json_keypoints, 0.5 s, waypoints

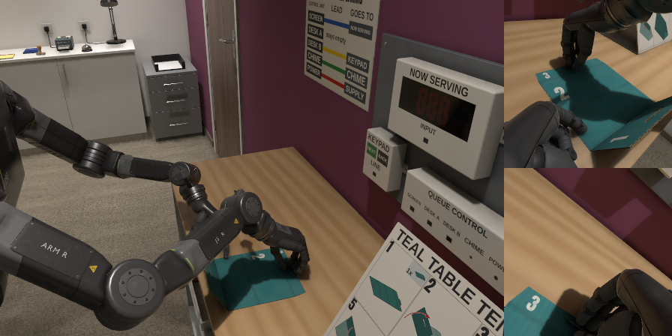R 634 -141 18, 5 0 -100, 100 -8 5, 6, tips 15 37 124, 21 57 125, 4 59 126, -12 58 122, -28 60 109. L 461 -22 20, -41 -60 -69, -88 46 12, 68, tips 15 12 123, 15 -97 126, 6 -43 74, -10 -40 67, -21 -39 60. Base. Camera 305 -856 695, 29 84 -46, 94 -34 -3
{"right": {"points": [627.9, -140.6, 137.8, 620.8, -139.8, 17.3, 646.8, -142.0, 18.5], "thumb": [15.2, 36.9, 124.3], "index": [21.0, 56.9, 125.3], "middle": [3.9, 59.1, 125.9], "ring": [-12.5, 58.3, 122.0], "little": [-27.8, 60.2, 109.2]}, "left": {"points": [509.3, 49.7, 102.5, 422.1, -1.8, 24.7, 499.0, -42.2, 14.4], "thumb": [15.1, 12.2, 123.0], "index": [15.3, -97.2, 126.1], "middle": [6.1, -43.5, 74.3], "ring": [-9.6, -40.0, 66.5], "little": [-20.9, -39.2, 59.8]}, "base": [0.0, 0.0, 0.000]}

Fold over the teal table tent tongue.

{"right": {"points": [640.0, -140.7, 133.3, 616.5, -139.2, 14.9, 642.2, -141.4, 12.6], "thumb": [15.6, 36.6, 124.4], "index": [21.0, 57.5, 125.1], "middle": [3.9, 56.9, 124.8], "ring": [-12.5, 58.2, 122.0]}, "left": {"points": [508.3, 49.2, 95.6, 419.1, -0.6, 19.0, 495.5, -41.0, 6.1], "thumb": [15.0, 12.0, 123.1], "index": [11.3, -97.0, 124.8], "middle": [6.1, -43.5, 74.2], "ring": [-9.7, -40.0, 66.0], "little": [-20.7, -39.3, 59.7]}, "base": [0.1, 0.0, 0.000]}
